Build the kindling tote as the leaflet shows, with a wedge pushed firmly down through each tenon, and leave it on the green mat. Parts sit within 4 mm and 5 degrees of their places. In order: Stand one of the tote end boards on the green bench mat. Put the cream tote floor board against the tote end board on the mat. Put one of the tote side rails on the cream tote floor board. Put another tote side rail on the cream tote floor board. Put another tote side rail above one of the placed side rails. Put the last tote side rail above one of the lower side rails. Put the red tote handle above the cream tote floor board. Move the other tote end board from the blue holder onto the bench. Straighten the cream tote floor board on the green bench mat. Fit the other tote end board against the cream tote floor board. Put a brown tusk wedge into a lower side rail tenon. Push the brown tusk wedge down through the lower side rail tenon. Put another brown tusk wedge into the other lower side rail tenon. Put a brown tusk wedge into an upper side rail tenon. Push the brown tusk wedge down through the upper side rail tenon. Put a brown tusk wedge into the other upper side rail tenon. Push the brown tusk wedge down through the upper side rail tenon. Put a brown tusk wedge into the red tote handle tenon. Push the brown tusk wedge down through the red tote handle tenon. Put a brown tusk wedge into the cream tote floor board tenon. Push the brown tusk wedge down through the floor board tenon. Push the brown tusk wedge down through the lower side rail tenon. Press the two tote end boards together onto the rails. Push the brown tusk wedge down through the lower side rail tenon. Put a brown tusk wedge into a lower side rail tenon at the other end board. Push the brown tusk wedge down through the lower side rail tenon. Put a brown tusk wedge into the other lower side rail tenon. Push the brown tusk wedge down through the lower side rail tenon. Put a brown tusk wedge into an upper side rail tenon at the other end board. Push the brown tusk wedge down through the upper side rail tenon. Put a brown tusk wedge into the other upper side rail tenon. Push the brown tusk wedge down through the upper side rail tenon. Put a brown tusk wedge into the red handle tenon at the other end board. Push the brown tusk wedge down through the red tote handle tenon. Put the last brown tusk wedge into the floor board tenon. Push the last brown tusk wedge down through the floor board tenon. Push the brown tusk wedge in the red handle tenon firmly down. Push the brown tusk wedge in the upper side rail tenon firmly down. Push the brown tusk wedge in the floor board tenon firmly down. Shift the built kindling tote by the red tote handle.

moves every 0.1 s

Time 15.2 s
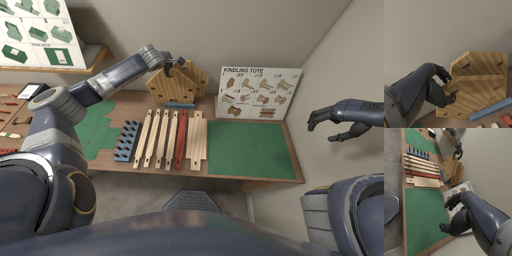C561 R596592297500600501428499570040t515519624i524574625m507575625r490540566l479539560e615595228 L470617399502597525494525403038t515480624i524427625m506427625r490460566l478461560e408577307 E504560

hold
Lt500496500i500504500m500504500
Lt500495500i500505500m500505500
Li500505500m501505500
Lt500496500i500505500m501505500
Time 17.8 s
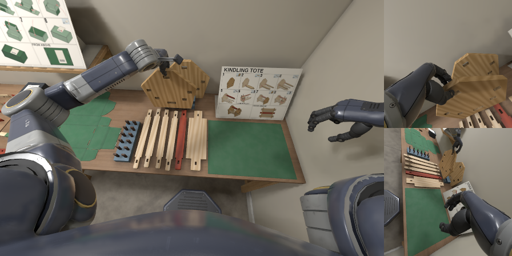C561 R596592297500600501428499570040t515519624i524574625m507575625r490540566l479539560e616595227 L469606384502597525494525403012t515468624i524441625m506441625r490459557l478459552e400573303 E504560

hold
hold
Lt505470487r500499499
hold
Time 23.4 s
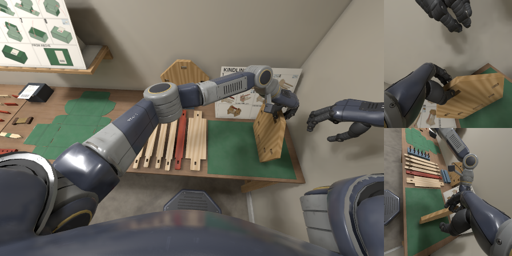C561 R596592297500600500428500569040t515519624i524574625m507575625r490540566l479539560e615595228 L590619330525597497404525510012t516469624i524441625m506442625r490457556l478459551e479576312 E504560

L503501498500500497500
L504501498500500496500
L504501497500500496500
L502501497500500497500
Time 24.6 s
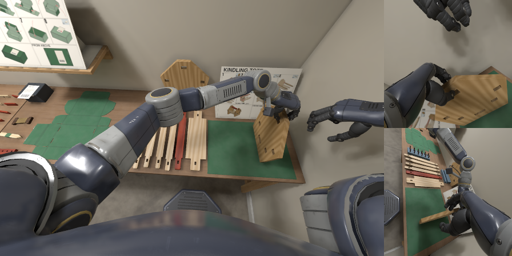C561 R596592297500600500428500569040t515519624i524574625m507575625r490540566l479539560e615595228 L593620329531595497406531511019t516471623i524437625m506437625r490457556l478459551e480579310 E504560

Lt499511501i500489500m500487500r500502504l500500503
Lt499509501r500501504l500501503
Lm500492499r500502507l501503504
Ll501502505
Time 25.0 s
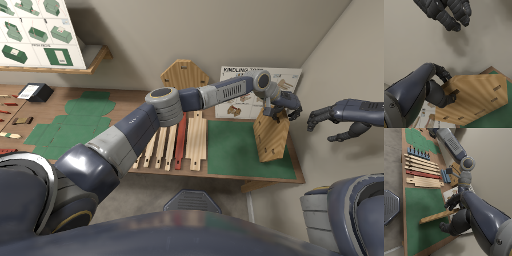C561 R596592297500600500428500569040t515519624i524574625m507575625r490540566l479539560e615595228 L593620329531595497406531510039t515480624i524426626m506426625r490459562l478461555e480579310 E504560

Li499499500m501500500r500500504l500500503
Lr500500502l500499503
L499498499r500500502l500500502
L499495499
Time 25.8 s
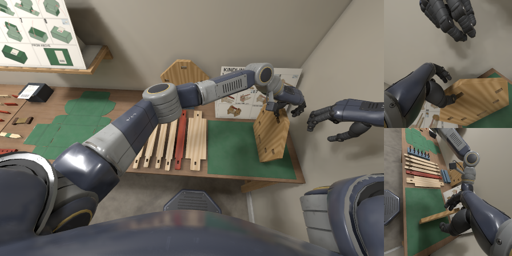C561 R596592297500600500428500569040t515519624i524574625m507575625r490540566l479539560e615595228 L592613329531595497406531511040t515481624i523426626m507426626r490460566l478461559e478576312 E504560

L475484499e474495512
R498500502500498500500 L462491499499501500500e464501513
R497502507500495499500 L453500498497501501500e457505511
R496504514500491499500e507491510 L452511493495500503500
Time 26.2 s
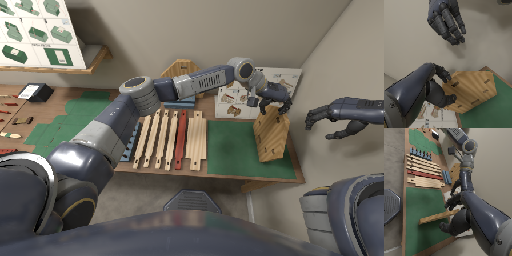C561 R595593300500600500424500565040t515519624i524574625m507575625r490540566l479539560e616594230 L575611329530595495405531510040t515481624i523426626m507426626r490460566l478461559e462576317 E504560

R496506520500487500500e510484512 L455521486494501505500
R497508523500484500500e511481516 L458527483493501506500
R497508524500483500500e511480520 L460529482491501507500
R496508525501484500500e510480522 L459530481491501507500
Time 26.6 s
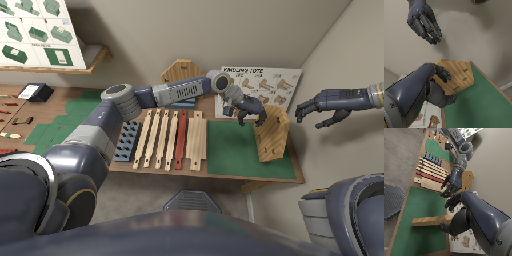C561 R594596310500600500410500545040t515519624i524574625m507575625r490540566l479539560e620586236 L556623322521596484403523508040t515481624i523426626m507426626r490460566l478461559e446583317 E504560

R496508525501484499500e508481525 L459529481492501506500
R496510525500483499500e504486530 L459529481492501506500
R496512524500483500500e500492533 L459530482491501507500
R496515523501484500500 L459530482491501507500
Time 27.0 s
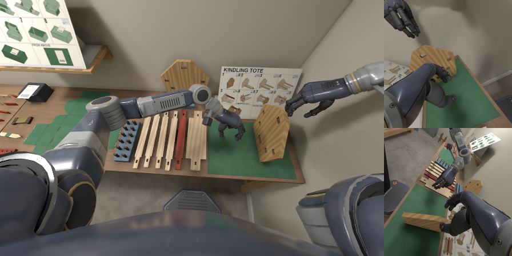C561 R594602322500600500402500520040t515519624i524574625m507575625r490540566l479539560e623580249 L538636313512595471401514506040t515481624i523426626m507426626r490460566l478461559e433590312 E504560

R496517522501486499500 L460530482492501507500
R497514516500489499500 L461532483493501506500
R498509509500493500500 L462534485494501505500
R498504503 L463536486494501505500e481513482
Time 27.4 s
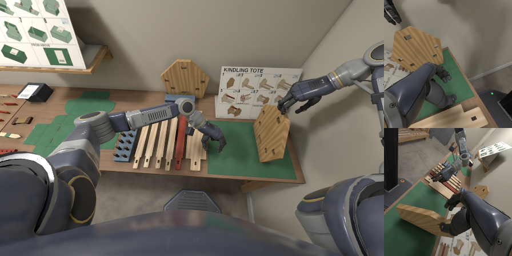C561 R593607328501600500400501506040t515519624i524574625m507575625r490540566l479539560e621580258 L522649307505592462400507506040t515481624i523426626m507426626r490460566l478461559e422598303 E504560

L464538488495500505500e484511483
L466538489495500504500e486512483
L468535490495501504500
L476525493497501503500
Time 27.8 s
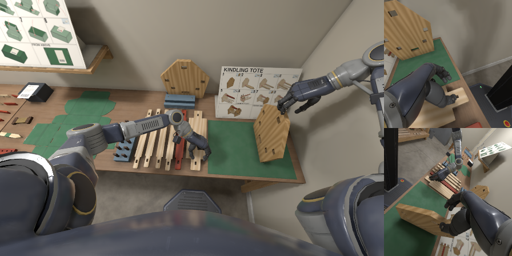C561 R593607329501600500400500506040t515519624i524574625m507575625r490540566l479539560e621580259 L507666302499589455400502506040t515481624i523426626m507426626r490460566l478461559e415603296 E504560

L485515495498500502500
L493507497
L497502499
L499500499
hold
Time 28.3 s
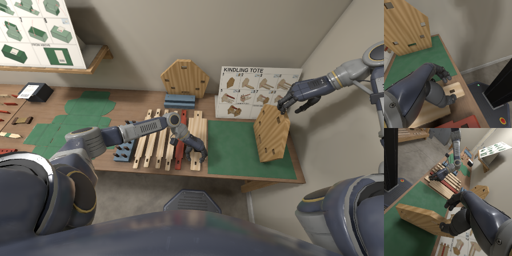C561 R593607329501600500400501506040t515519624i524574625m507575625r490540566l479539560e621580259 L503670301497588453400500506040t515481624i523426626m507426626r490460566l478461559e414605293 E504560

hold
Lt500503501i500495501m499504498
Lt499513501i497485501m499517487
Lt500523500i496479500m499529467
Lt500526498i495476497m500524458
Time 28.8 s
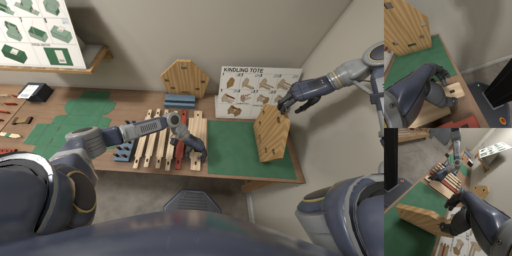C561 R593607329501600500400501506040t515519624i524574625m507575625r490540566l479539560e621580259 L503670301497588453400500506047t515488626i522415627m506438617r490460566l478461559e414605294 E504560

Lt500520497i494483497m501512465
Lt500510498m501502485
Lm501501494
Lm500500497
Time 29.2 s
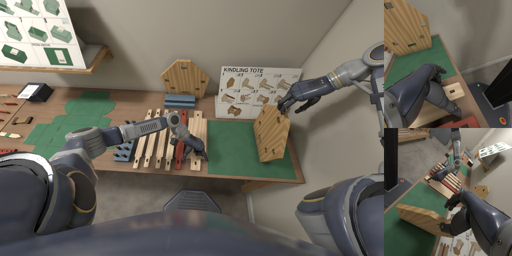C561 R593607329501600500400501506040t515519624i524574625m507575625r490540566l479539560e621580259 L503670301497588453400500506071t515512623i515394624m506457577r490460566l478461559e414605294 E504560

Lt500498501i499507502
R499502499 Lt500490502i500511502
R500505499 Lt500488501i500514501
R501511500 Lt500487501i500512500
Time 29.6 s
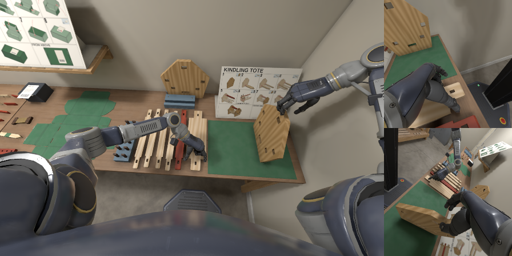C561 R593609329501600500400501506040t515519624i524574625m507575625r490540566l479539560e620581259 L503670301497588453400500506056t515503625i515408626m506456575r490460566l478461559e414605294 E504560

R502517500 Li500509500
R501519499500499500500e498506498
R500517499 Lt500498498
R500511499 Lt500503500i500502500
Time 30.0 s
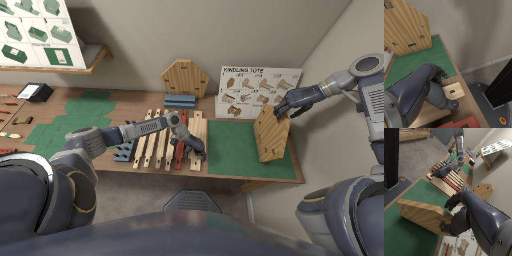C561 R594617329500600500400500505040t515519624i524574625m507575625r490540566l479539560e619584258 L503670301497588453400500506045t515495625i515415626m506456575r490460566l478461559e414605293 E504560

R499506499 Lt501492500i501513499m500500498r500500498l501500499
R499503499 Lt500497500i500500499m500500499r500501500l501500500
Lt500499499i500496500m500500501r500500501
Lt499500499m500500501r500500501l500500501
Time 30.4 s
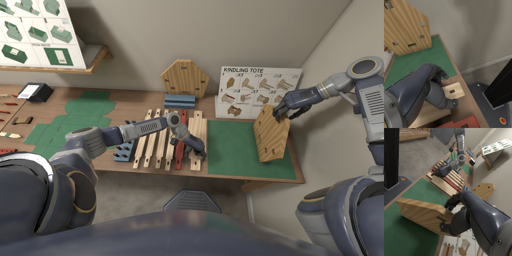C561 R594619329500600500400500505040t515519624i524574625m507575625r490540566l479539560e619585258 L503670301497588453400500506042t515493625i515416625m506456574r490460566l479461559e414605293 E504560

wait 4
R498498498
hold
hold
hold
Rt500505500i500495500m500495500
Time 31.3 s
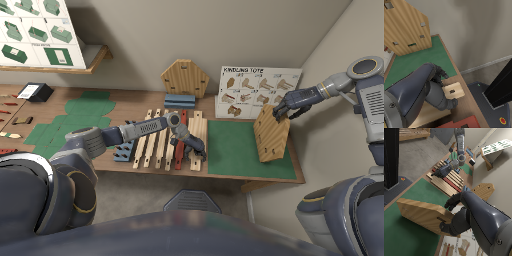C561 R594619329500600500400500505040t515519624i524574625m507575625r490540566l479539560e619585258 L503670301497588453400500506041t514492624i515414626m506456574r490460566l479461560e414605294 E504560

hold
Rt500505500i500495500m500495500
Rt500504500i500495500m500495500
Rt500504500i500495500m500495500
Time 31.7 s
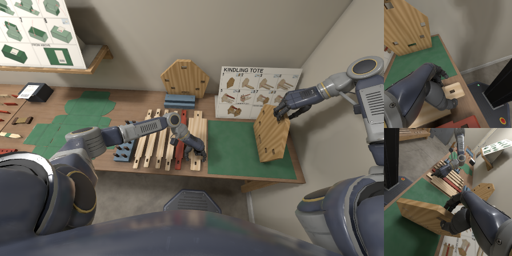C561 R594619329500600500400500505029t515524624i524568625m507568625r490540566l479539560e619585258 L503670301497588453400500506041t514492624i515414626m506456574r490460566l479461560e414605293 E504560

Rt500504500i500495500m500495500
Rt500505500i500495500m500495500
Rt500505500i500495500m500495500
Rt500505500i500495500m500495500
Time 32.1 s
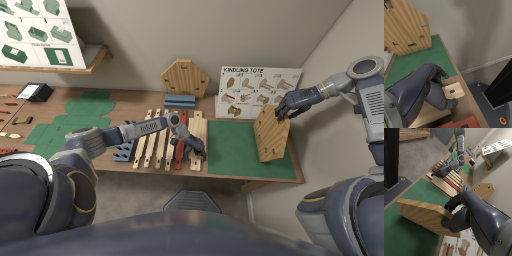C561 R594619329500600500400500505017t515530625i524562626m507562626r490540566l479539560e619585258 L503670301497588453400500506041t514492624i515414626m506456574r490460566l479461560e414605293 E504560

Rt500505500i500494500m500494500
Rt500504499i499497499m500498499
Rt501517494i498493497m499493496r500500498l500500498
Rt503529488i497488494m499489493r500500497
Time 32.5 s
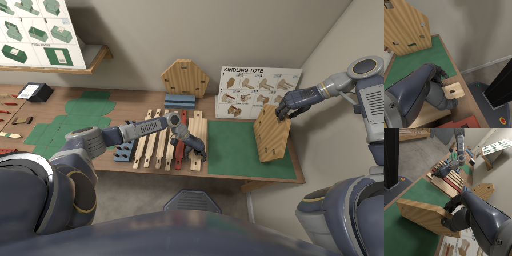C561 R594618329500600500400500505015t515530625i524560626m507560626r490540566l479539560e619585258 L504670301497588453400500506041t514492624i515414626m506456574r490460566l479461560e414605294 E504560

Rt504532485i497484493m499486492l501500497
Rt503531486i498483493m499485492r500500497
R499500499r500500497l501501497
R498501499r500500497
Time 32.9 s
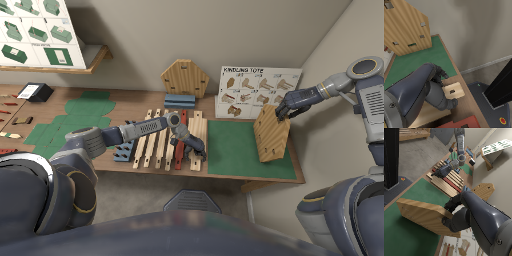C561 R594619329500600500400500505012t516533624i525559625m506560625r490540562l479539556e619585258 L503670301497588453400500506041t514492624i515414626m506456574r490460566l479461560e414605293 E504560

R496503499500500499500m499485493r500500497l500500498
R494505499500500498500r500500497l500500498
R492505499500500497500
R490506499500500496500
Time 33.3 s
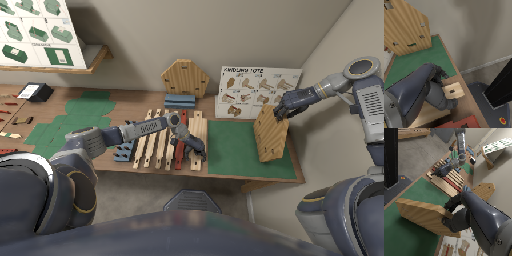C561 R592619330503600501400503506012t516533624i525559625m507560625r491540558l479540553e619585258 L504670301497588453400500506041t514492624i515414626m506456574r490460566l479461560e414605294 E504560

R490507499499500495500r499501499l500501499
R491507499499499496500
R494507499500499497500
R497507499t503531487r500501499l500501499
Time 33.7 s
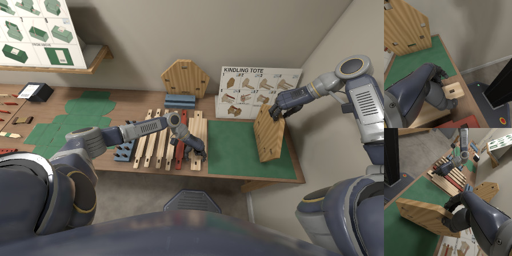C561 R589619330509600501401508505012t516533624i525559625m507559625r490541557l479541552e619585259 L504670301497588453400500506041t514492624i515414626m506456574r490460566l479461560e415605294 E504560

R499507499
R500507499499500500500
Rr500501499
hold
Rt505531487r500501499
hold
Rt504531487
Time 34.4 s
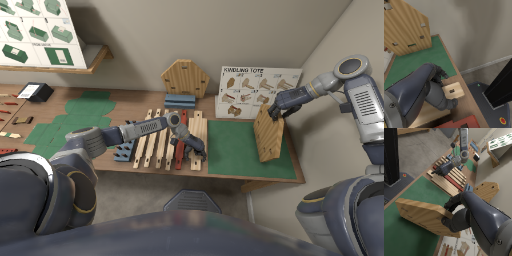C561 R588619330509600500401509506012t516532624i525559625m507559625r490542556l478542551e619585259 L504670301497588453400500506041t514492624i515414626m506456574r490460566l479461560e415605294 E504560

hold
Rt503531487
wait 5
L500503500
L501507500
L502513500
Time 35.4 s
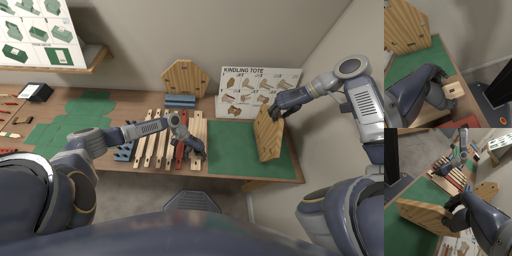C561 R588619330509600500401509506012t516532624i525559625m507559625r490542556l478542551e619585259 L504672301497588453400500506041t514492624i515414626m506456574r490460566l479461560e415605294 E504560

L502518501
L501521501
L501520501e510505501
L501515501501501500500
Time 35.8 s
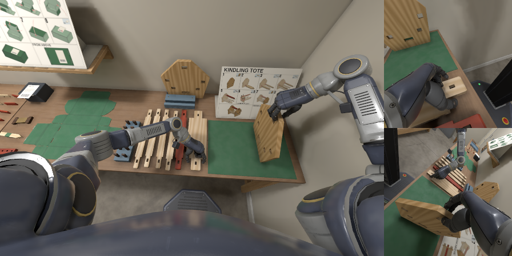C561 R588619330509600500401509506012t516532624i525559625m507559625r490542556l478542551e619585259 L504681302497588453400500507041t514492624i515414626m506456574r490460566l479461560e419608293 E504560

L501509500
L501504500
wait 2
Lt500494501i500503500
Li500504500
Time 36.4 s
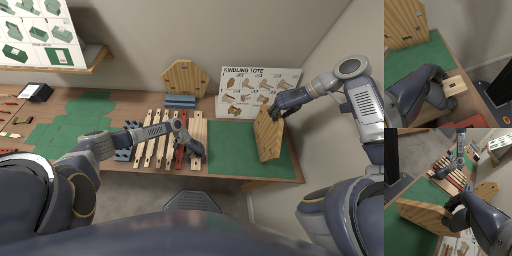C561 R588619330509600500401509506012t516532624i525559625m507559625r490542556l478542551e619585259 L505683302497588453400500507041t515492624i515415626m506456574r490460566l479461560e421609293 E504560

hold
Lt499496500i500504500
Li500504500
Li500504500
Li500505500
L500501499t499496500i500505500
Li500505500
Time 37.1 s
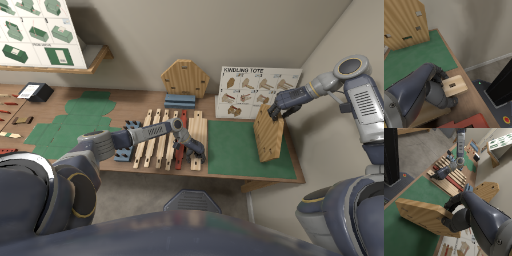C561 R588619330509600500401509506012t516532624i525559625m507559625r490542556l478542551e619585260 L505683302497588454400500507035t516489625i516421626m506456574r490460566l479461560e421609293 E504560

Li499500500
Lt499495500
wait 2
Lt499495500
hold
Lt499499499i500501499
Lt499488498i501513498m500500499r500500499l500500499
Lt500475494i502525494m500500497r500500497l500500497
Lt501466491i504533490l501500497
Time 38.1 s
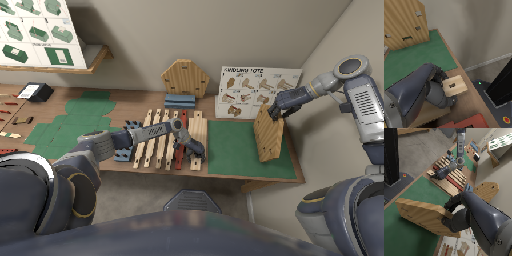C561 R588619330509600500401509506012t516532624i525559625m507559625r490542556l478542551e619585260 L505683302497588453400500507028t516484624i515425625m506456572r490460564l479461558e421609293 E504560

L499498499499500500500m500500497r500500497
L500496499498499500500t502466491i505533490m500500497r500500497l501499497
L507492496497497500500m500500497
L516489493497494500500i503532490m500500497r500500497
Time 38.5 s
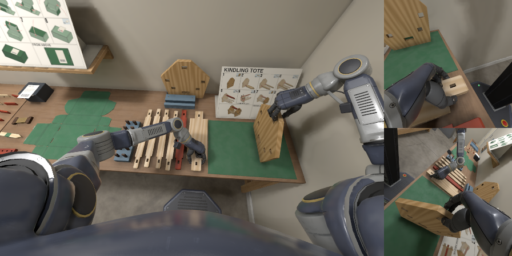C561 R588619330509600500401509506012t516532624i525559625m507559625r490542556l478542551e619585259 L507680301498587450400500504028t516484625i519425625m506456569r490460561l479460555e421609293 E504560

L528490489498490500500t502466490m500500497r500500497l500500498
L539493487498486500500e509505499
L545494487498483499500t505466490m500500497r500499497l500500498e512505501
L546494489498482499500e515505502
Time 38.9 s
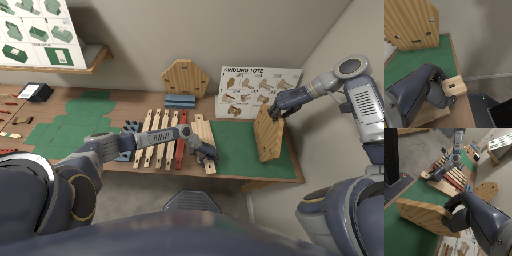C561 R588619330509600500401509506012t516532624i525559625m507559625r490542556l478542551e619585259 L524677295510585448402500482028t515483624i514425625m506456565r490460558l479460552e424611293 E504560

L545494493498482499500e518504504
L544494497499482499500m500499498r499499499l500499499e520502506
L543494499499482499500e522500507
L541494502499482499500e524499508
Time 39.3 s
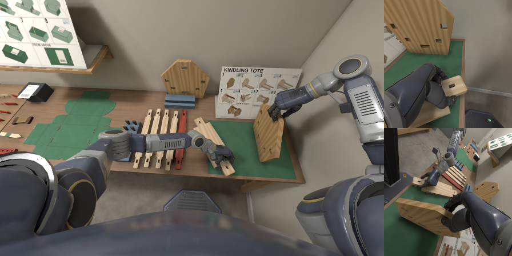C561 R588619330509600500401509506012t516532624i525559625m507559625r490542556l478542551e619585259 L542675294522584450409500459028t515483624i514425625m506455563r490459557l478459551e433612296 E504560

L540495505499481499500r500498499l500499499e525501504
L539495508499481498500e526507497
L537496511500482499500
L534498513500482499500
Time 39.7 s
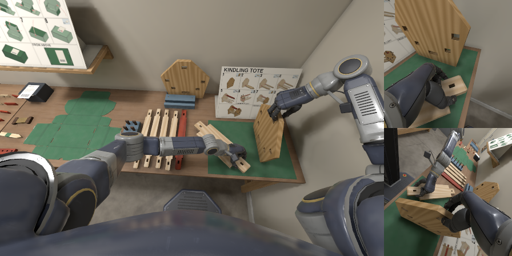C561 R588619330509600500401509506012t516532624i525559625m507559624r490542556l478542551e619585259 L562673298537583458425500434028t515483624i514425625m506455563r490457556l478458550e445614295 E504560

L528499516500481499500
L523500518501481500500
L516500521501481500500
L510500523500481500500
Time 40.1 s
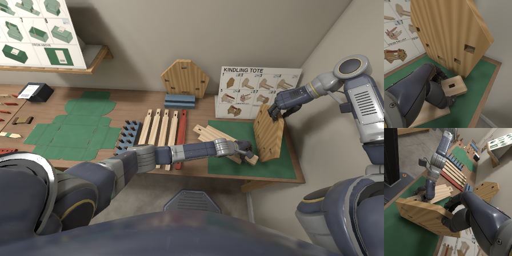C561 R588619330509600500401509506012t516532624i525559625m507559624r490542556l478542551e619585259 L571673306547582467443500418028t515483624i514425625m506455563r490457556l478458550e455620286 E504560

L505501524500481500500
L503500525501481500500
L502500527501481501500
L502500528501481500500e517496499
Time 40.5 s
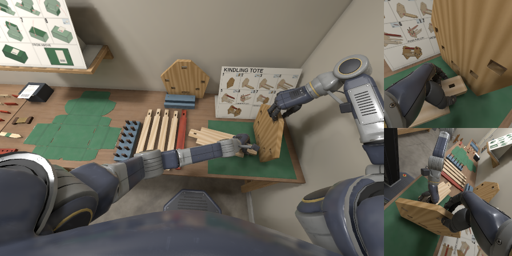C561 R588619330509600500401509506012t516532624i525559625m507559624r490542556l478542551e619585260 L574673319554582483470500404028t514483624i514425625m506455563r490457556l478458550e462621282 E504560

L503499528501482500500e518494502
L503499526500483500500e519493503
L502499519500487500500
L501499512501492500500
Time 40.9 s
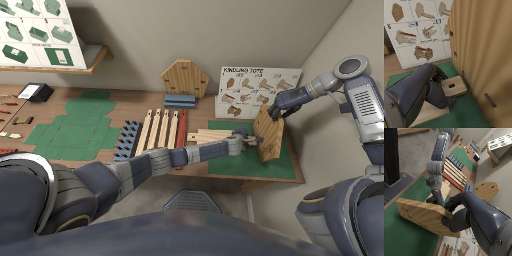C561 R588619330509600500401508506012t516532624i525559625m507559624r490542556l478542551e619585259 L575673328557582494490500400028t514483624i514425625m506455563r490457556l478458550e469619283 E504560

L500499506
hold
L499499500500499500500
L499499499
hold
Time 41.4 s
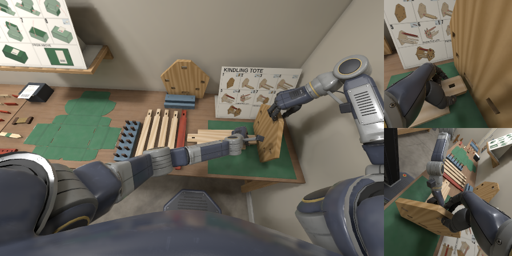C561 R588619330509600500401509506012t516532624i525559625m507559624r490542556l478542551e619585259 L575673330557582497494500400028t515483624i514425625m506455563r490457556l478458550e470618283 E504560

hold
hold
L500500500500499500500
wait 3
Lt505467491
hold
hold
L499500500
hold
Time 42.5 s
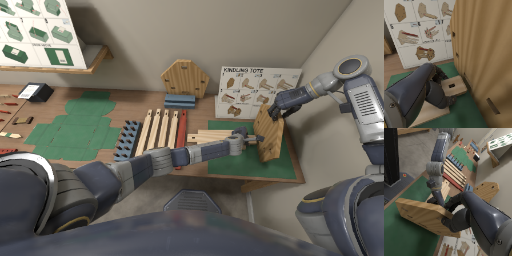C561 R588619330509600500401508506012t516532624i525559625m507559624r490542556l478542551e619585259 L575674330557582497494500400028t515483624i514425625m506455563r490457556l478458550e470618283 E504560

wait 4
L500499500500499500500
L502498501500498500500
L502498502
L502499502500498500500
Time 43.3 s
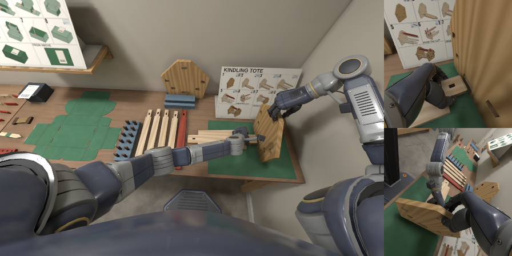C561 R588619330509600500401509506012t516532624i525559625m507559624r490542556l478542551e619585259 L576673331557582497495500400028t515483624i514425625m506455563r490457556l478458550e471618283 E504560

hold
hold
hold
L500499499500500500500
L502499499
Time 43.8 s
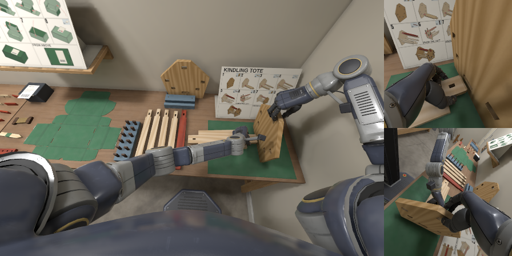C561 R588619330509600500401508506012t516532624i525559625m507559624r490542556l478542551e619585259 L577674331557582498496500400028t515483624i514425625m506455563r490457556l478458550e472617283 E504560

L506499499
L508498499500501499500
L509498499
L509499499
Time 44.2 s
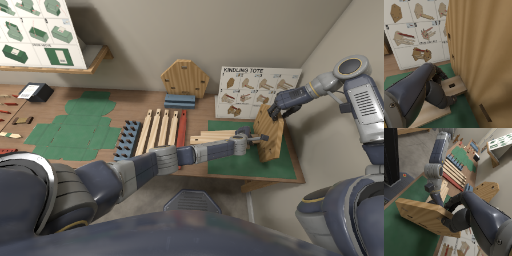C561 R588619330509600500401508506012t516532624i525559625m507559624r490542556l478542551e619585259 L580673331557582497495500400028t516483624i514425625m506455563r490457556l478458550e475616284 E504560

L510498499
L512498499
L510499500
L506499499
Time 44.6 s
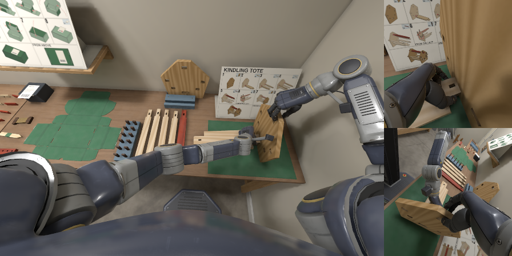C561 R588619330509600500401509506012t516532624i525559625m507559624r490542556l478542551e619585259 L585673331557582497495500400028t516483624i514425625m506455563r490457556l478458550e480613284 E504560

hold
L500499500500500499500
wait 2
L499500500t503474494i504525494
Lt501491499i501509499
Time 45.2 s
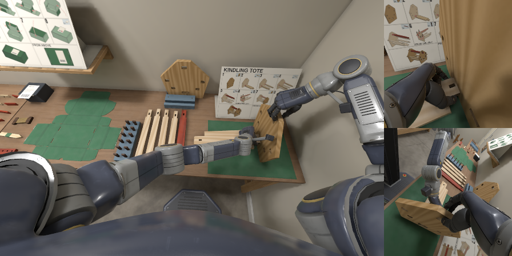C561 R588619330509600500401509506012t516532624i525559625m507559624r490542556l478542551e619585260 L585673331558581498495500400028t516483624i514425625m506455563r490457556l478458550e481613284 E504560

Lt500501500i500499500
Lt500502500i500498500
Lt500503500i500497500
Lt500503500i500496500
Lt499508500i500491500m500501505r500502504l500502504
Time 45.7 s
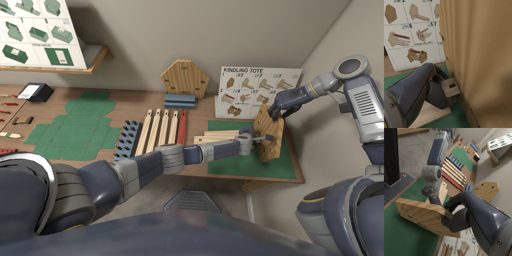C561 R588619330509600500401509506012t516532624i525559625m507559624r490542556l478542551e619585260 L585673331558581498495500400035t516488625i514420625m506455563r490457556l478458551e481613284 E504560

Lt499506500i501493500m500502507r500501504l500501503
Lt499503500i501496500m500502508r500502507l501502506
Lm500500506r500500504l501501502
L499498499t500499500m500499504r500500504l500500502
